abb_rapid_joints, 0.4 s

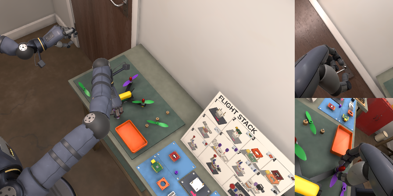R joints 102 -1 -114 60 101 -111 159, 570 -67 63, 0 0 -100, -26 -97 0, 17, tips 15 31 125, 24 62 126, 7 63 126, -10 40 66, -21 40 60. L joints 114 73 -121 126 -12 -45 106, 599 271 210, 80 -10 -58, -58 7 -81, 11, tips 17 -28 107, 18 -65 107, 6 -44 74, -10 -40 66, -21 -39 60. Torso joints 611. Camera 176 -637 1246, 39 38 -84, 76 -64 6
T_ROB_R: MoveAbsJ [102.5,-1.0,-114.2,59.8,101.0,-110.8,159.3], vmax, fine, tool0;
T_ROB_R: g_MoveTo 16.6;
T_ROB_R: Set_thumb [15.1,31.0,124.7];
T_ROB_R: Set_index [23.7,62.4,125.6];
T_ROB_R: Set_middle [6.6,62.8,125.7];
T_ROB_R: Set_ring [-9.7,40.1,66.3];
T_ROB_R: Set_little [-21.1,39.5,59.6];
T_ROB_L: MoveAbsJ [113.7,73.4,-121.2,126.0,-12.1,-45.0,106.4], vmax, fine, tool0;
T_ROB_L: g_MoveTo 10.8;
T_ROB_L: Set_thumb [17.1,-28.4,106.7];
T_ROB_L: Set_index [17.5,-64.9,107.5];
T_ROB_L: Set_middle [6.5,-43.6,74.0];
T_ROB_L: Set_ring [-9.7,-40.0,66.2];
T_ROB_L: Set_little [-21.4,-39.5,59.6];
Set_torso [611.0];

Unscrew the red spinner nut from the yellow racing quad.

T_ROB_R: MoveAbsJ [102.6,-0.7,-114.1,60.5,100.9,-110.7,159.5], vmax, fine, tool0;
T_ROB_R: g_MoveTo 0.0;
T_ROB_R: Set_thumb [15.1,37.0,124.7];
T_ROB_R: Set_index [23.9,54.5,125.2];
T_ROB_R: Set_middle [6.6,56.8,125.8];
T_ROB_R: Set_ring [-9.8,40.1,66.0];
T_ROB_R: Set_little [-21.7,39.5,58.9];
T_ROB_L: MoveAbsJ [113.7,73.5,-121.2,126.0,-12.2,-45.0,106.4], vmax, fine, tool0;
T_ROB_L: g_MoveTo 11.1;
T_ROB_L: Set_thumb [17.1,-28.3,106.7];
T_ROB_L: Set_index [17.4,-64.6,107.5];
T_ROB_L: Set_middle [6.5,-43.7,74.2];
T_ROB_L: Set_ring [-9.7,-40.1,65.6];
T_ROB_L: Set_little [-20.8,-39.6,59.0];
